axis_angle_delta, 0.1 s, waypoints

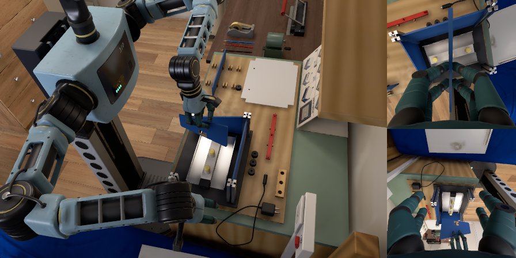R 441 -348 1067, -3 32 -95, -100 -9 0, 100, tips 18 -58 131, 19 58 131, -19 58 131, -19 -58 131. L 390 -42 1030, 19 -6 -98, -28 -96 0, 0, tips 19 6 130, 19 -8 131, -19 -8 130, -19 6 130. Base. Camera 588 -615 1793, -23 56 -79, 96 27 -9

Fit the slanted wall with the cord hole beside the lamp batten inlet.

right position: 0.0 0.0 0.0; rotation: 1.00 0.05 -0.04 0.1; gripper: 9.9; thumb: 0.0 0.0 0.0; index: 0.0 0.0 0.0; middle: 0.0 0.0 0.0; ring: 0.0 0.0 0.0
left position: 2.1 -11.1 1.3; rotation: -0.01 -0.04 1.00 9.0; thumb: 0.0 -2.6 -1.7; index: 0.0 3.9 -3.1; middle: 0.0 3.7 -3.0; ring: 0.0 -3.6 -2.9
base: 0.1 0.0 0.0
